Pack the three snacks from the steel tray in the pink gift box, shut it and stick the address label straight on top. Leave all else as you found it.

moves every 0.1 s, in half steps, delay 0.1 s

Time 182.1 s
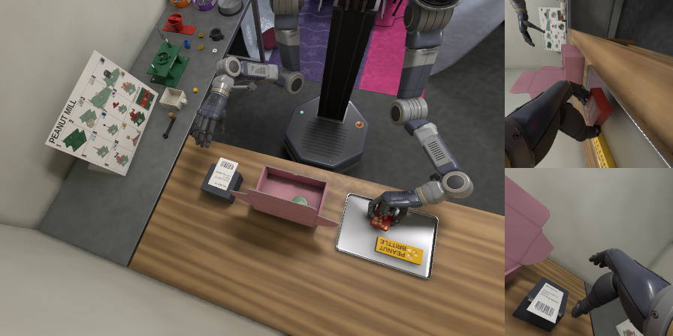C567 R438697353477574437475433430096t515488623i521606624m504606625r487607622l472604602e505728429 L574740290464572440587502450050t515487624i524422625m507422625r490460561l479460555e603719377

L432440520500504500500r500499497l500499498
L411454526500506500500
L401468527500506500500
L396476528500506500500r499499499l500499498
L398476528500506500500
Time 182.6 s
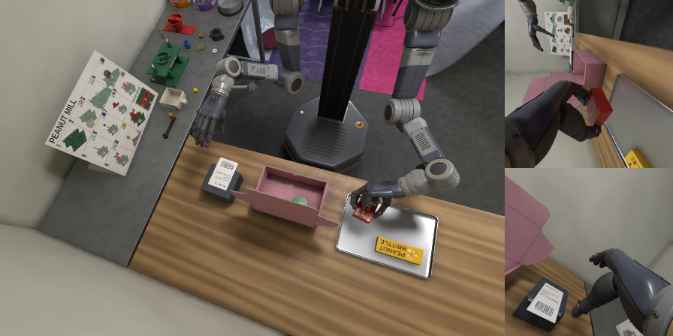C567 R438697353477574437475433430096t515488623i521606624m504606625r487607622l472604602e505728429 L554726295462572442585502447050t515487624i524422625m507422625r490459557l479459552e597718377

L398478528500508502500
L396486530500508502500r500499499e459494504
L396492530500506500500e459492506
L396496528500506500500e463490504
L398500528498506502500
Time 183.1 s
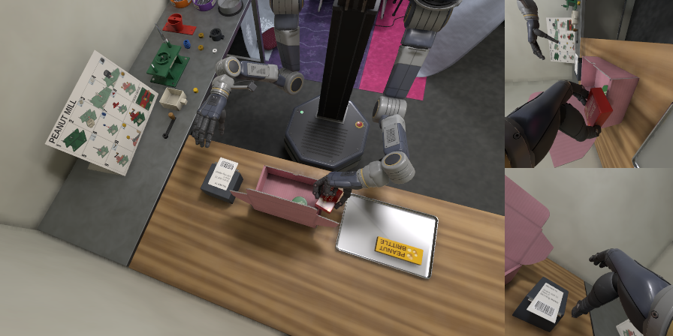C567 R438697353477574437475433430096t515488623i521606624m504606625r487607622l472604602e505728429 L525722303458572445581502442050t515487624i524422625m507422625r490458556l478458551e586717378

L398502530498506502500
L398504528500506500500
L398506528500506500500
L424506522
L466502513500502502500
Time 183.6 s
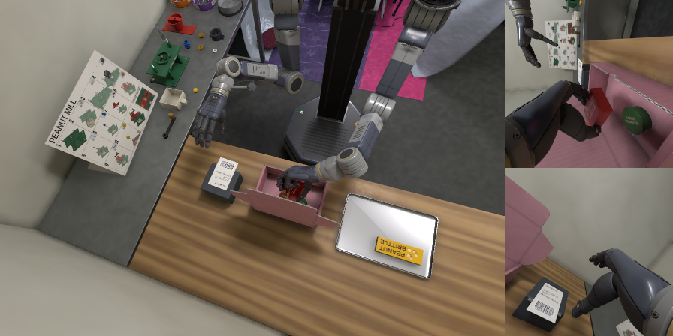C567 R438697353477574437475433430096t515488623i521606624m504606625r487607622l472604602e505728429 L496723311455572447578502437050t515487624i524422625m507422625r490458556l478458551e576713378

L495498503500502502500
hold
hold
hold
hold
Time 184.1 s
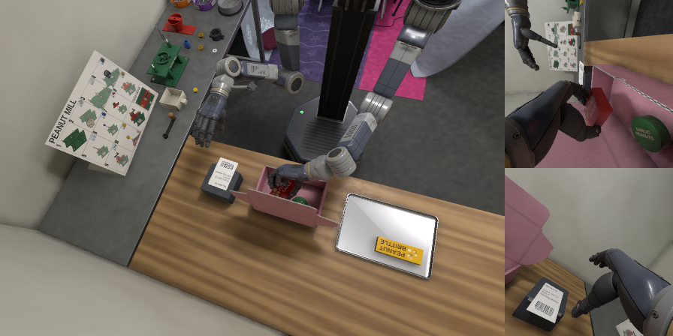C567 R438697353478574437475433430096t515488623i521606624m504606625r487607622l472604602e505728429 L491724313454572447577502436050t515487624i524422625m507422625r490458556l478458551e574712378

L504500501
hold
hold
hold
L483538507
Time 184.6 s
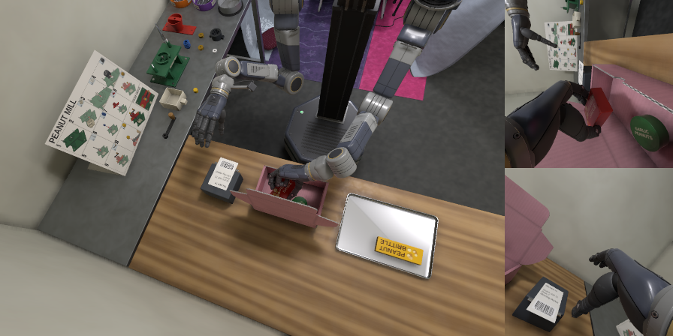C567 R438697353478574437475433430096t515488623i521606624m504606625r487607622l472604602e505728429 L491724312454572447577502436050t515487624i524422625m507422625r490458556l478458551e574712378

L466576511500502500500
L476580508
L493566505
L502550502
L504532503
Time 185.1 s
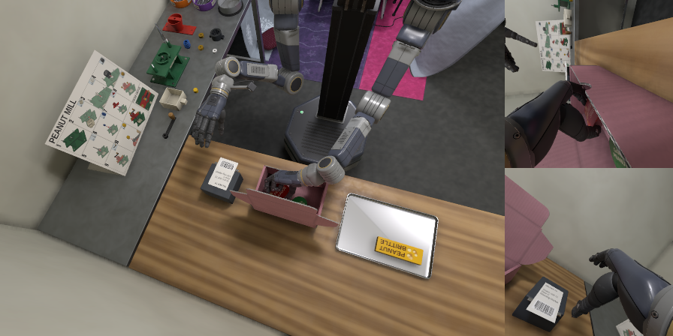C567 R438697353478574437475433430096t515488623i521606624m504606625r487607622l472604602e505728429 L486742314454572448576502436050t515487624i524422625m507422625r490458556l478458551e574714381

L504514503
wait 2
L502500502t501492500i499504500m500504500
L504500503t501500500i500501500m500501500
L504498503t500501500i500499500m500499500
L502492502t500502500i500497500m500497500
L502470502t500503500i500496500m500496500
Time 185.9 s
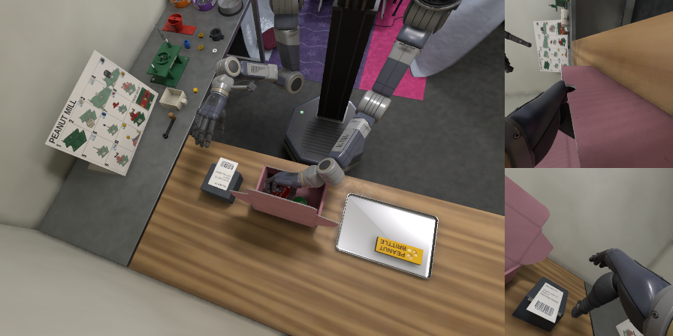C567 R438697353478574437475433430096t515488623i521606624m504606625r487607622l472604602e505728429 L486745314454572448576502436053t515489624i524421625m507421625r490458556l478458551e574714382

L504444501t500505500i500493500m500494500r500501502l500501501
L512422498500494500500t500503500m500495500r500503503l501502505
L523412496502486500500t500501500r500502506l500501504
L542434492504476501500r500501504l501502504
L558462489506468503500r500500503l500501504
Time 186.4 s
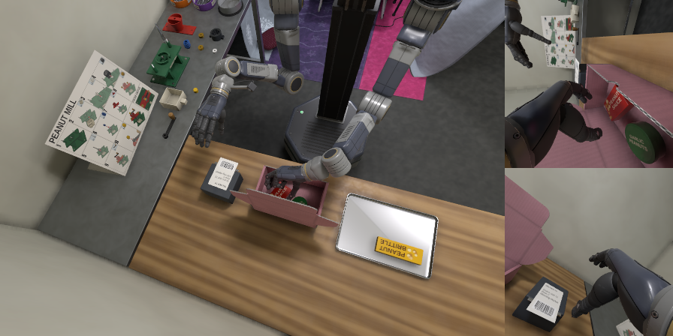C567 R438697353478574437475433430096t515488623i521606624m504606625r487607622l472604602e505728429 L490727313458572445581503442064t515493624i524414625m507414625r490460561l478460555e574714380

L565482488506464503500r500500502l501501504
L567494486506464501500r500500502
L565498486506464501500r500500502e514522527
L563496486506464503500r500500502l500500501e510520526
L563496486506464501500r500500502
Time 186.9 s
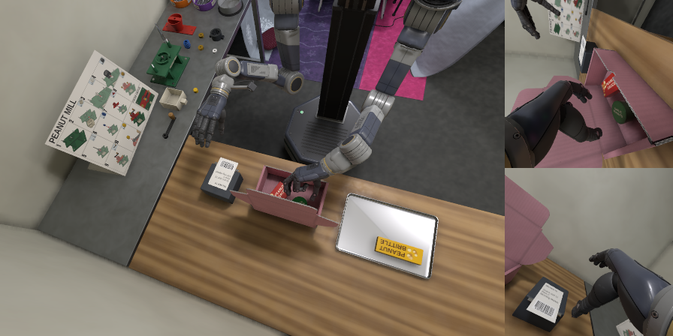C567 R438697353478574437475433430096t515488623i521606624m504606625r487607622l472604602e505728429 L509724308477575438596507473064t515493624i524414625m507414625r490460564l479461559e580720387

L565498486504464501500
L565498486504462501500
L565498484506462501500
L564498480506464501500
L560500477506464501500
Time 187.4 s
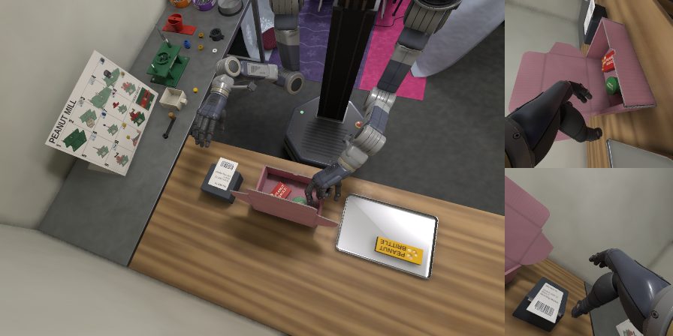C567 R438697353478574437475433430096t515488623i521606624m504606625r487607622l472604602e505728429 L527724303498578438599509508064t515493624i524414625m507414625r490460566l479461560e584724392

L559502471506464503500
L558504467504464503500
L557506461504464501500
L555504458506464501500
L556506456506464501500
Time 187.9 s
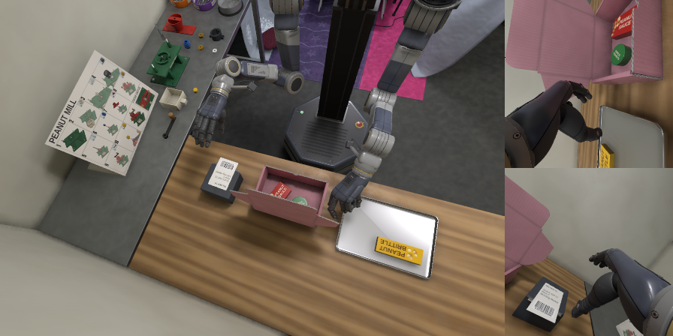C567 R438697353478574437475433430096t515488623i521606624m504606625r487607622l472604602e505728429 L544725293517582445590510543064t515493624i524414625m507414625r490460566l479461560e584724392

L556508456506464501500
L556508456504464501500
L556506456504464501500
L554506456506464503500
L556506454506464503500e485474469
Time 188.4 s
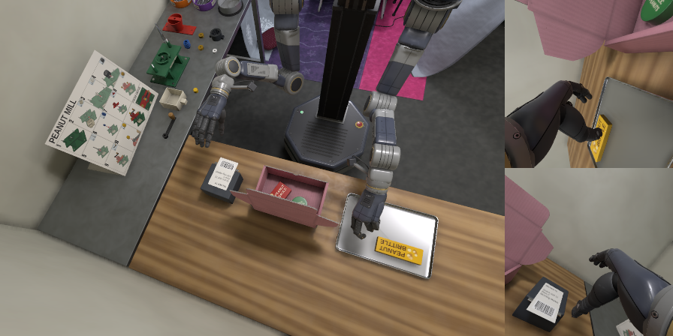C567 R438697353478574437475433430096t515488623i521606624m504606625r487607622l472604602e505728429 L560728281534585459570507571064t515493624i524414625m507414625r490460566l479461560e582720386

L558508455504464501500
L554506456504464501500
L556506456504464501500
L553506458504466501500
L532504475502480500500
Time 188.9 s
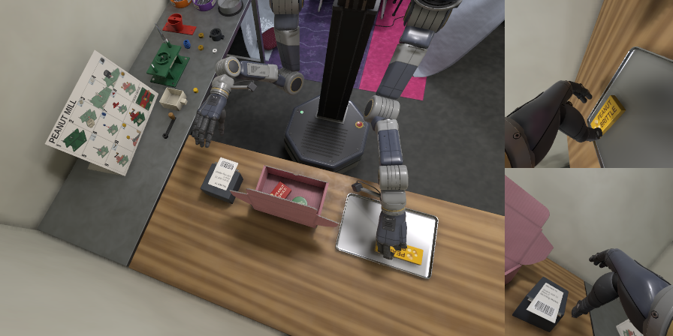C567 R438697353477574437475433430096t515488623i521606624m504606625r487607622l472604602e505728429 L575731268544587477540504591064t515493624i524414625m507414625r490460566l479461560e579712376

L511498494500494500500
hold
hold
hold
hold
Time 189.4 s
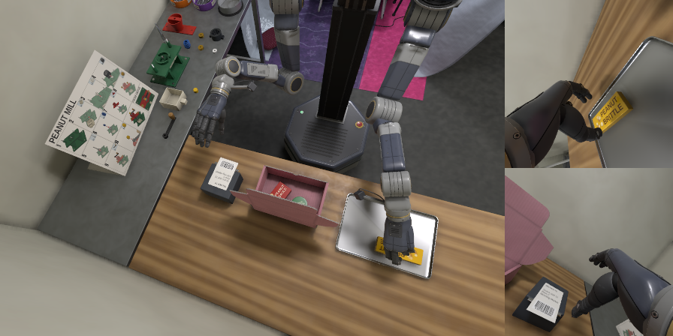C567 R438697353477574437475433430096t515488623i521606624m504606625r487607622l472604602e505728429 L578731266545587480535503594064t515493624i524414625m507414625r490460566l479461560e579709372

L500500502
L497500504
hold
hold
hold
L511528498
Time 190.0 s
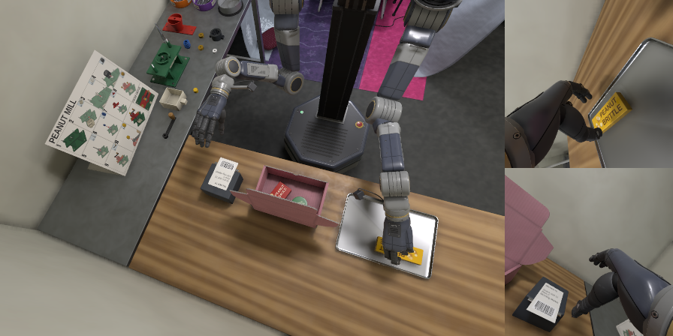C567 R438697353478574437475433430096t515488623i521606624m504606625r487607622l472604602e505728429 L578731266545587480535503594064t515493624i524414625m507414625r490460566l479461560e579709372

L519556493
L521558495
L517542497
L511530498
L508522499
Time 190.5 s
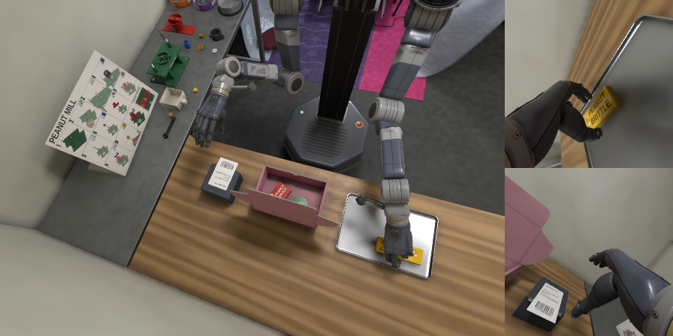C567 R438697353477574437475433430096t515488623i521606624m504606625r487607622l472604602e505728429 L582743264545587481535503594064t515493624i524414625m507414625r490460566l479461560e582712373

hold
L502502502
hold
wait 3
L502496500
hold
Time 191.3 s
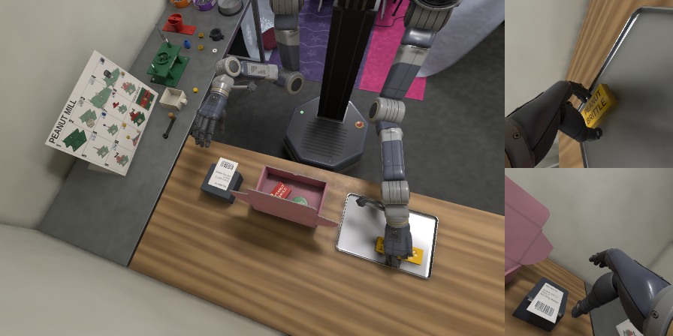C567 R438697353477574437475433430096t515488623i521606624m504606625r487607622l472604602e505728429 L582746264545587480535503594064t515493624i524414625m507414625r490460566l479461560e583712374

hold
hold
Lt500495500i500505500m500505500
hold
Lt500495500i500505500m500505500
Lt500496500i500505500m500505500
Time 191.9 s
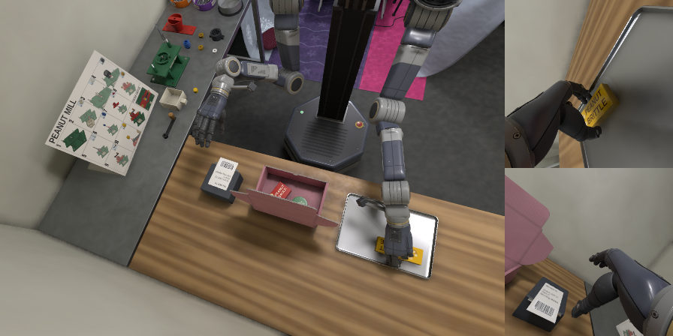C567 R438697353478574437475433430096t515488623i521606624m504606625r487607622l472604602e505728429 L582745264545587480535503594056t515489624i524418625m507418625r490460566l479461560e583712373

Lt500496500i500505500m500505500
Lt500496500i500505500m500505500
Lt500496500i500505500m500505500
Lt500499500i499501500m500501500
Lt500493499i499502499m499502499r500499499l500500499
Lt501487498i499504499m499505498r500500497l501500497
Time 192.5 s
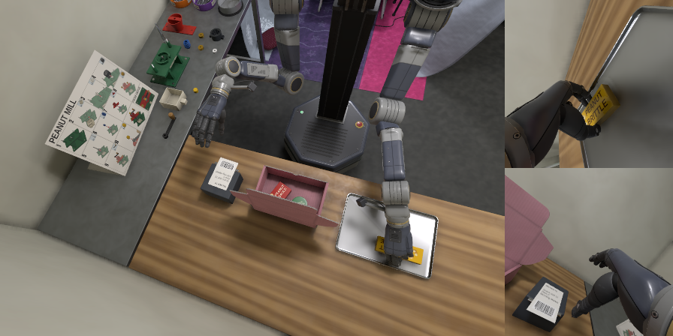C567 R438697353477574437475433430096t515488623i521606624m504606625r487607622l472604602e505728429 L582745264545587480535503594047t515486625i524424626m507424626r490460566l479461560e583712373

Lt501485498i500507499m500507498
Lr500500497l501499497
L500490502t500486498i499509499m500508498r500500497l501499497
L500478502i499508499
L497460506r500500497l500500498
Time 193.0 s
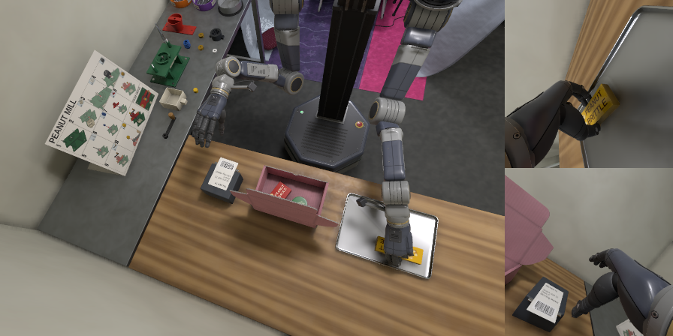C567 R438697353477574437475433430096t515488623i521606624m504606625r487607622l472604602e505728429 L582745264545587480535503594045t515484624i524424625m507424625r490460562l479460556e583712373

L492444511
L476438523500504500500t501485498r500499497l500500498
L453442541500508500500
L434456556500512500500
L425472563500514500500r499499499l500499499
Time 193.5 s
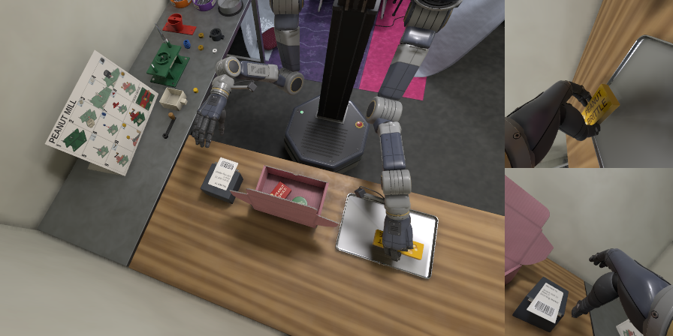C567 R438697353477574437475433430096t515488623i521606624m504606625r487607622l472604602e505728429 L577731269544587479538503592045t515484624i524425625m506424625r490459558l479460553e580712375

L421482564502514500500
L421486564502514500500e476514535
L423486565500516500500r500499499l500499499e478512535
L423484567500516500500
L421484566500514500500
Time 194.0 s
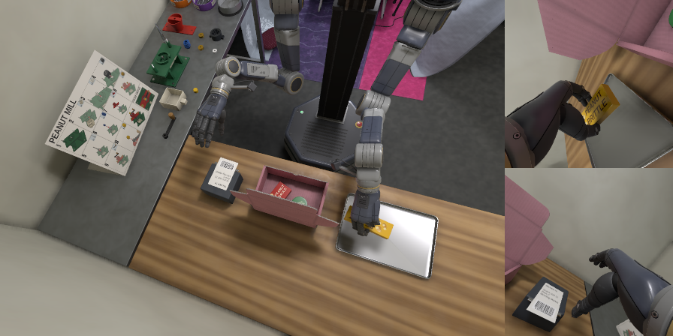C567 R438697353477574437475433430096t515488623i521606624m504606625r487607622l472604602e505728429 L555726286541587472551503586045t515484624i524425625m506424625r490458557l478459551e575717385

L421486564500514500500
L418488558502514500500
L413490549502516500500
L409494540500516500500
L404498531500516500500
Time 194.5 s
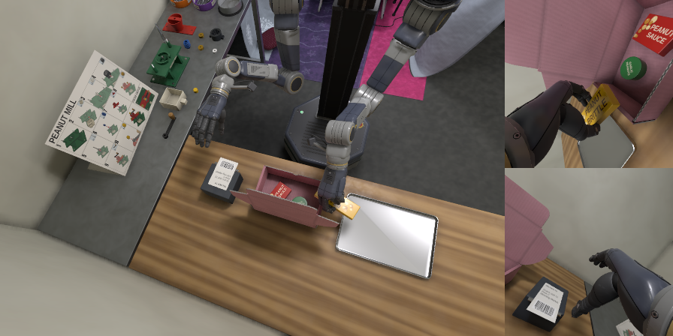C567 R438697353478574437475433430096t515488623i521606624m504606625r487607622l472604602e505728429 L532723303536587467563503578045t515484624i524425625m506424625r490458556l478458551e570718392

L403502525500516500500
L403502523500516500500
L426502517500512502500
L468500509
hold
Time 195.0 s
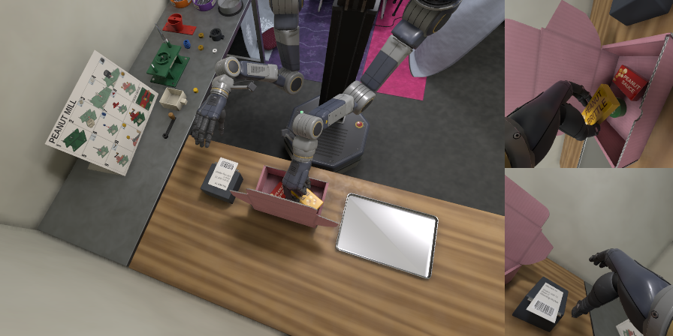C567 R438697353478574437475433430096t515488623i521606624m504606625r487607622l472604602e505728429 L506723310532587462573503568045t515484624i524425625m506424625r490458556l478458551e562713391

L504496501
hold
L483500505500504500500
L451506512500508500500
L445524514500508500500
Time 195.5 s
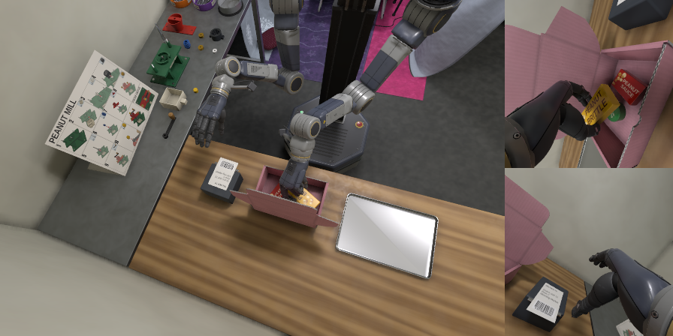C567 R438697353478574437475433430096t515488623i521606624m504606625r487607622l472604602e505728429 L504724310531587462574503567045t515484624i524425625m506424625r490458556l478458551e561712391

L470550507
L493558503500502500500
L502548502
L504534501
L502526500
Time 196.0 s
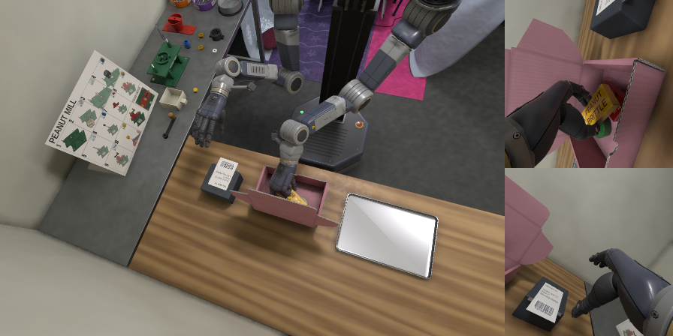C567 R438697353478574437475433430096t515488623i521606624m504606625r487607622l472604602e505728429 L496735312530587461577502564045t515484624i524425625m506424625r490458556l478458551e561712393

L502516502
L502506502
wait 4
L504500501
hold
hold
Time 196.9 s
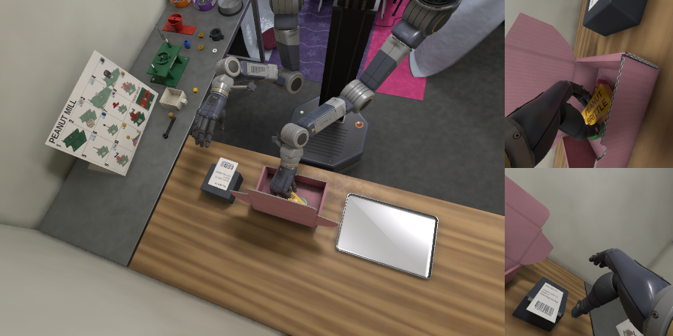C567 R438697353478574437475433430096t515488623i521606624m504606625r487607622l472604602e505728429 L496739312529587461577503564045t515484624i524425625m506425625r490458556l478458551e562713393

R507496497t500504501i500496501m500496500r500496500l500497502 Lt500489498i500505499m500505499r500499500
R511494494t500512501i500488501m500488500r500488500l500491505 L502500502t500496500i500502500m500502500
R513492492t500510501i500487501m500488500r500488500 L502498502t500501500i500499500m500499500r500501500
R515492492t500513500i500489500m500488500r500488500l501491504 L502492502t500502500i500498500m500498500r500501500
R515492492t500512500i500489500m500488500r500488500l501490503 L504470503t500503500i500497500m500497500e489494502
R513494492t500512500i500490500m500488500r500489500l500490502 L506444503501498504500t500504500i500496500m500496500
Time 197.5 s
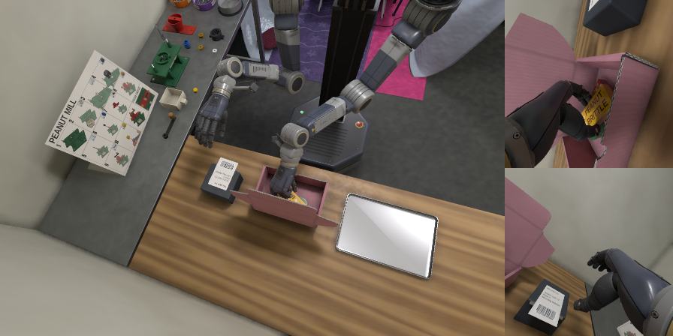C567 R440696351478574437475433430077t515500624i521592626m504593625r488593622l472595607e505727429 L496739312530587461577502564048t515486624i524423625m506423625r490458556l478458551e562713393

R516492490t500510500i500495500m500497500r500494500l500494501 L517424505508494515500t500510500i500489500m500489500r500500503l500500503
R520490487t500502500i500498500m500498500l500497500 L535412508516490527500t500508500m500490500r500501504l500501503
R527486482t500507500i500495500m500497500r500498500 L549422510523484536500r500501507l501502506
R532484477t501520497i500488499m500492499 L555440513526482543500l500501504
R542480468t500504500i500498500m500498500 L557452513527480545500r500501504
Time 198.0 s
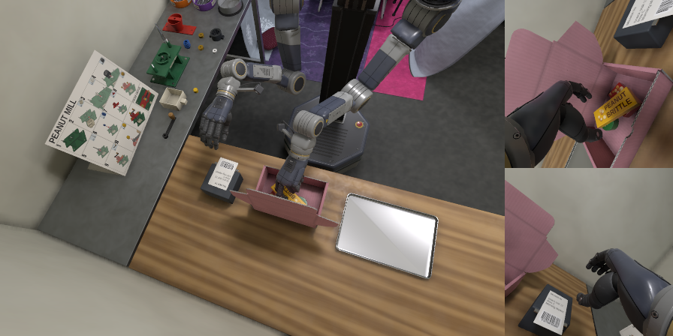C567 R444694348478574437475433430055t515513625i521582626m504583625r488583622l473584609e507727427 L502720314515595473571509570069t515496624i524412625m507412625r490459561l478460554e560712393

R549478461t500493500i500504500 L557454513529480547500r500500502l500500502
R553474458e526484474 L557458511529482547500r500500502
R558474457 L555460509527482545500
R558474457 L551466500527480545500l501500501
R556474456 L546472491529480545500
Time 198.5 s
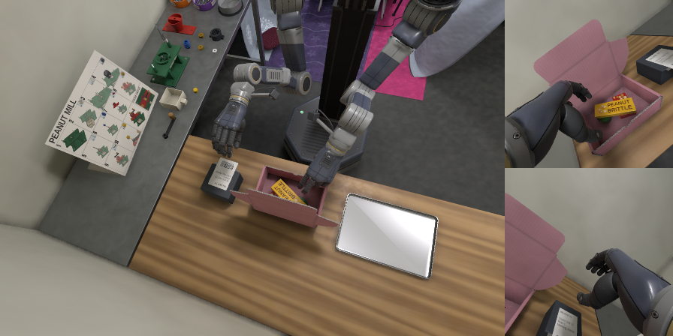C567 R457688336478574437475433430053t515513624i521581625m504581625r488582622l473584609e512724422 L515708318473596499551515585070t515496624i524411625m507411625r490460565l478460558e563714394

R556474456 L542476480529482545500
R556474456 L539480472527482545500l500501501e494488487
R556474456 L536486463527480545500e492488487
R555474458500502500500 L533488459527480547500
R555474458 L533490457527480547500
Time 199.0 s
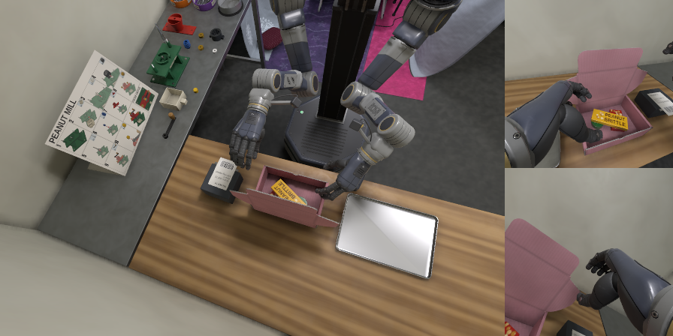C567 R472681323478574437475433430054t515513624i521581625m504581625r488582622l473584609e519718415 L525701312434574514528507596070t515496624i524411625m507411625r490460566l479461560e563712391

R556472456500500500500 L533492459527480545500
R556472456 L531490460527480545500
R553474458 L529490460527482545500
R553474458 L529492460527482547500
R551476462 L526492464524480542500
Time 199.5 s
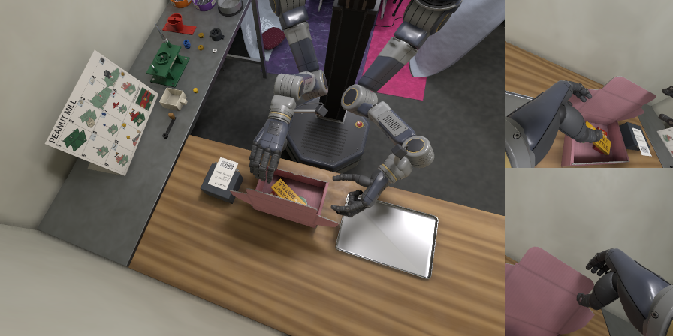C567 R488674310477575437474433430054t515513624i521581625m504581625r488582622l473584609e526710408 L532697299407533515511488599070t515496624i524411625m507411625r490460566l479461560e562709386

R532486477e518478489 L515494480514488525500
hold
R497498504 L500498502
L499500504500500500500
hold
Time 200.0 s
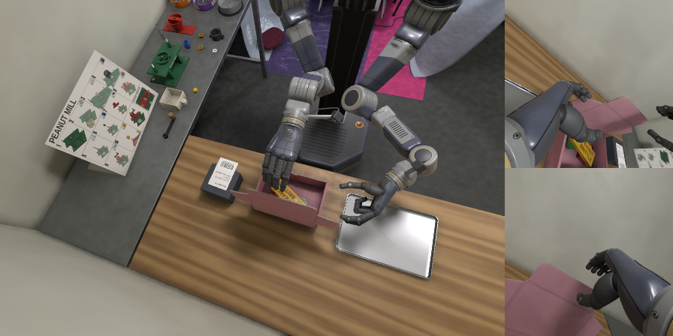C567 R495670304477574437474433430054t515513624i521581625m504581625r488582622l473584609e530706405 L536695293401512509506478597070t515496624i524411625m507411625r490460566l479461560e562708385

Lt501499500i500499500
L500498502t517490501i500490499m500496501r500500502
Lt543469495i501472492m500482500r500502515l500501504
Lt554444479i502459482m499462496r496477547l497492529
Lt537428461i502461477m498446480r493426547l487457544
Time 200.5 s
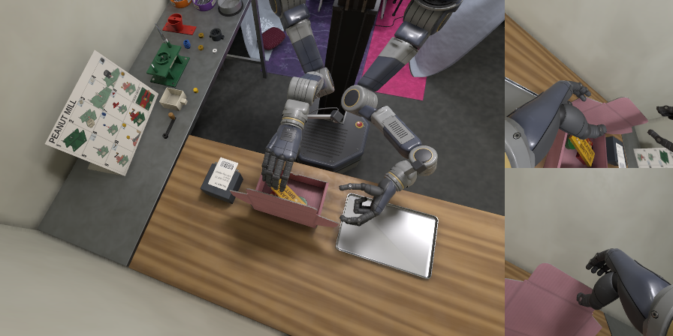C567 R494670304477574437474433430054t515513624i521581625m504581625r488582622l473584609e530706405 L536695293401512509506477597069t534486625i524399624m507405626r490461570l479462561e562708385

Lt497427454i501477484m498457478r492396512l479426526
Lt487455468i500490492r496420484l481428497
Lt484479486i500494493m499492492l494457481
Lt491495498r500491491l500485488
R500502500t500505500i500496500m500496500r500496500l500496500 L498498502l502494494
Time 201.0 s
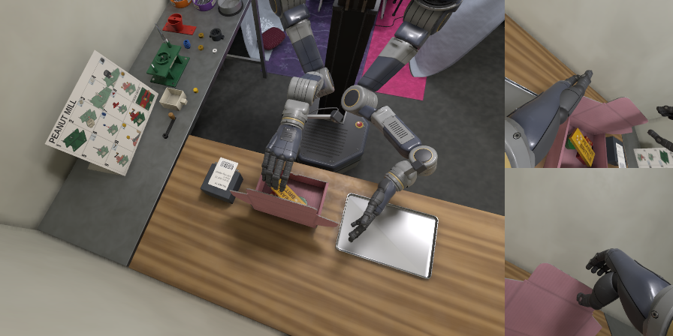C567 R494670304477574437474433430054t515513624i521581625m504581625r488582622l473584609e530706405 L536695293401512509506478597030t561399575i526360600m504348604r482358600l458383591e562708385

R493524483t500506500i500495500m500495500r500495500l500495500 L489498490t497499500m500499499
R485546465i500495500m500495500r500495500l500495500 L483498477
R486546463t500504500i500495500m500495500r500495500l500495500 L480498471e495478479
R490534472t500503500i500495500m500495500r500495500l500495500 L478498470
R493524483t500503500i500495500m500495500r500495500l500495500 L480498473
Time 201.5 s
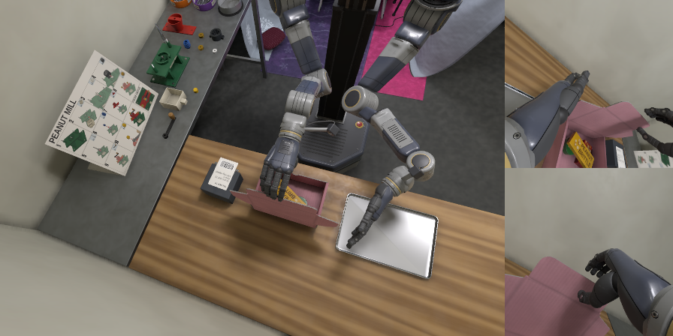C567 R492678298477575437475433430042t515518624i521575625m504575625r488576622l473578609e527707405 L533695289401512509506477597030t556396574i526357596m504346602r482355597l460377585e561705382

R496518489t500503500i500495500m500495500r500495500l500495500 L482498475
Rt500504500i500495500m500495500r500495500l500495500 L480498474
R500500502t500504500i500495500m500495500r500495500l500495500 L480498473
R501498504498500502500t500504500i500495500m500495500r500495500l500495500 L480498471
R501500506t500504500i500495500m500495500r500495500l500495500 L480498473
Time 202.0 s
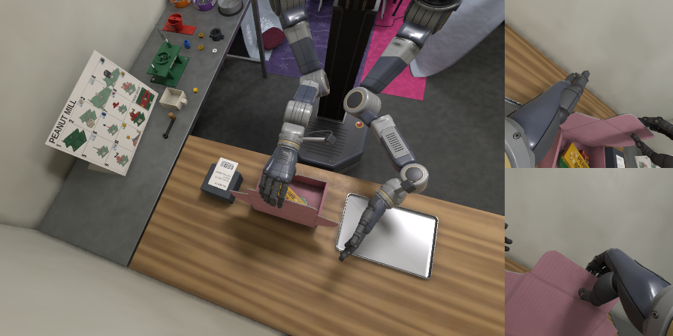C567 R491683294477574437474433430029t515523624i521567625m504567625r488568622l472570609e526708406 L527695281401512509506478597030t556396574i526357596m504346602r482355597l460377585e561700376

R501498506t500504500i500494500m500495500r500495500l500495500 L480496473
R501498506498500500500t499504500i500494500m500495500r500495500l500495500 L482498475
Rt499504500i500494500m500495500r500495500l500495500 L490498486
R501500504498500500500t500505500i500494500m500495500r500495500l500495500
R501498506t500499500i500494500m500495500r500494500l501500500
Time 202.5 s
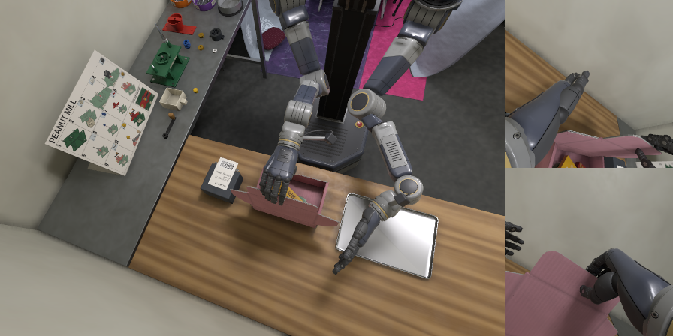C567 R491683295477573436475432431015t515529624i521559626m504559625r488560622l472563609e526709407 L522695273401512509506478597030t556396574i526357596m504346602r482355597l460377585e563696371

Rt500499500i500494500m500495500r500494500l501501500 L499498504
R499500504498500502500i500498500m500495500r500494500
R499500504t501509498i500496498m500499499r500494500l500499500
R501502506t502519495i499491496m500498498
R501500506498500500500t503527491i499487494m500497497l500498499
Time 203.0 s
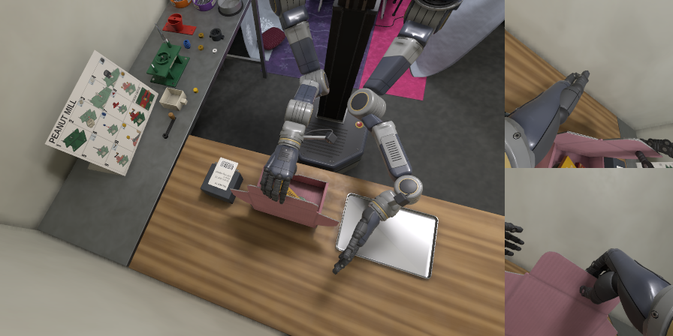C567 R492682296476572435476431432010t515528625i521554626m504552625r488551622l473562610e526710408 L522695273401512509506478597030t556396574i526357596m504346602r482355597l460377585e563696371

R501500508494500501500t503526491i499487495m500496498r501495497l500498499
R504500513489500502500i499487495m500496498r501493496
R506506523481500507500
R509514532470500511500i499489496
R507522530466502513500
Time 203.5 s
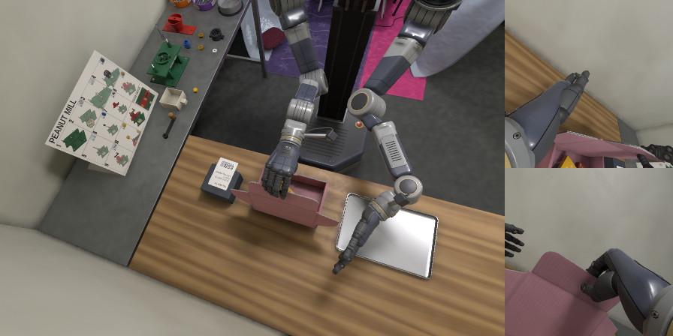C567 R493683299475566430477425438001t515534624i521550625m504550623r487550622l472560609e526715413 L522695273401512509506477597030t556396574i526357596m504346602r482355597l460377585e563696372

R503528519466502511500t502523491i499489495
R498530510472500510500
R495526503478500509500
R496530501481500507500t502520492m501495498r502492496e592462507
R498540498481500507500e601442492
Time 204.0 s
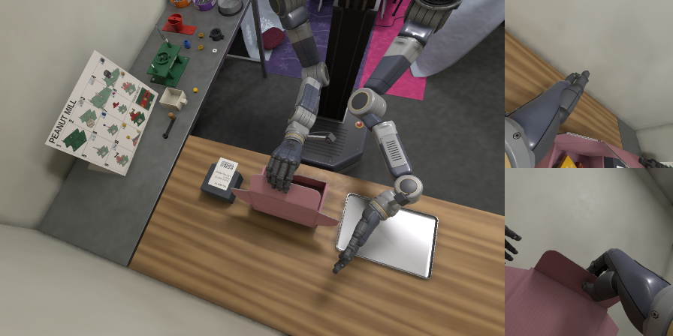C567 R494686303469541414486409462000t515537623i522550625m504551624r487551622l472560609e531721426 L522695274401512509506478597030t556396574i526357596m504346602r482355597l460377585e563696371

R499550496479500507500e572444481
R497550491479500507500t501517494i497488495m500494497e534460475
R496546487481500505500e504478472
R495532491488502502500
R496518497t502519492
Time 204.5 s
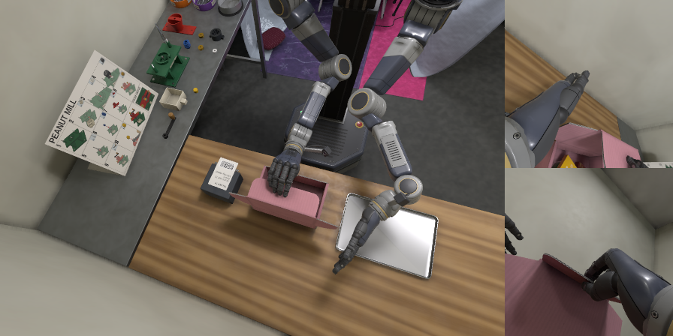C567 R494695302467519408494402481000t515537623i519550625m504551624r487550621l472560609e546710422 L522695273401512509506478597030t556396574i526357596m504346602r482355597l460377585e563696371

hold
R496510499502500498500
hold
hold
hold
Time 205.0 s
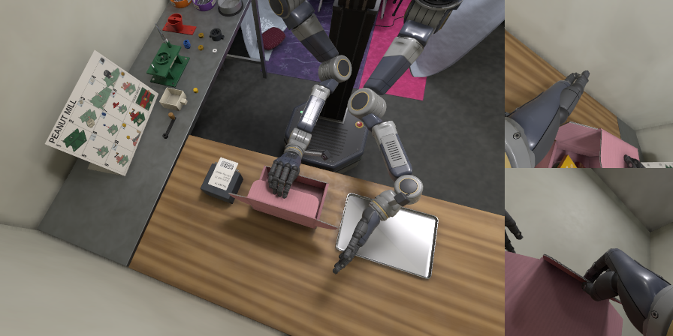C567 R494696301466516407495401485000t514537623i518550625m504551624r487549621l472560609e546710421 L522695273401512509506478597030t556396574i526357596m504346602r482355597l460377585e563696371

L498498502
L496498501
L496500501
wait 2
R498506502t501516494i501490496r501495498
R499502508t501507498i501496499m500498499r501498499
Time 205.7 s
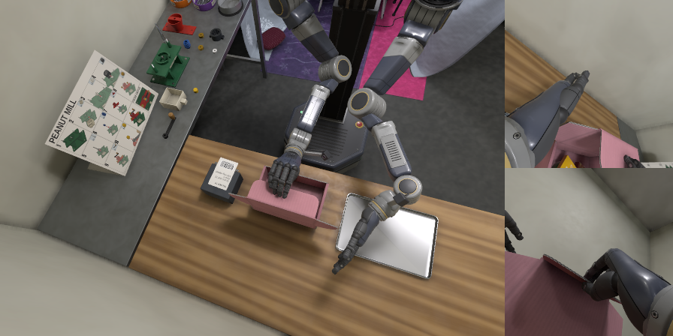C567 R494696301466516407495401485000t514537623i518550625m504551624r487549621l472560609e546710421 L522695273401512509506478597030t556396574i526357596m504346602r482355597l460377585e563696371

R500496522t500499500i500501500m500501500r500501500
R500490540503500496500t500498500i499502500m500502500r500502500l500502500
R492482564504498490500t499497500i499503500m500503500r500503500l500504500
R484476574505496485500t500496500i499504500m500504500r500504500l500505500
R479478555505492481500t500490500i500514500m500513501r500513500l500510500
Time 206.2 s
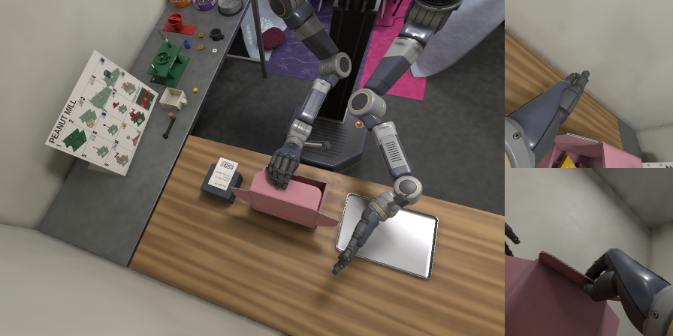C567 R494693310468519407492402483004t515534624i518553625m504553624r487552622l472562609e547715430 L522695273401512509506477597030t556396574i526357596m504346602r482355597l460377585e563696371

R473486530508490477500t500483500i501517500m500518501r499524499l500515501
R467490517508490475500t500477500i502521500m500520501r501535497l499523501
R468490513506492475500t500474500i502528500m500528500r501532498l500521499
R474494510506494477500t501474500i502530500m500524501r501524500l500522494
R481498507505494481500t501480499i501524499m500525500r500517501l502513495
